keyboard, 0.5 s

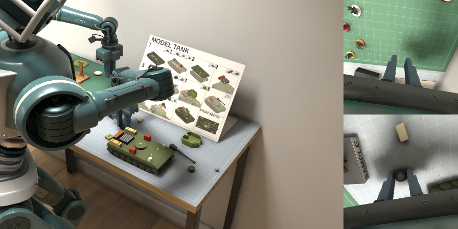R -120 874 1216, 2 100 0, 80 -2 -60, 27. L -204 795 1473, -1 100 0, 62 1 78, 18. Base. Camera 888, 4 56 83, 100 -7 0

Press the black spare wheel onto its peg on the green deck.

R> d18 r37 s19 e1 x6
